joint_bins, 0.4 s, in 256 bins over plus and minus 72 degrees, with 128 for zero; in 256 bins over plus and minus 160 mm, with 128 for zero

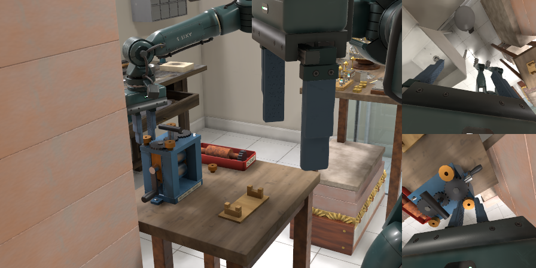R joints 96 35 -113 56 -75 76 76, 598 -321 161, 0 0 -100, 85 53 0, 24. L joints -27 132 33 84 126 -92 17, 454 382 415, 0 0 -100, 0 -100 0, 110. Torso joints 419. Base. Camera 577 770 561, -10 -93 -35, -99 12 -4

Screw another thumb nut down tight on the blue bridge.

131 126 121 127 133 126 205 1 128 128 128 128 128 128 128 255 128 128 128 128
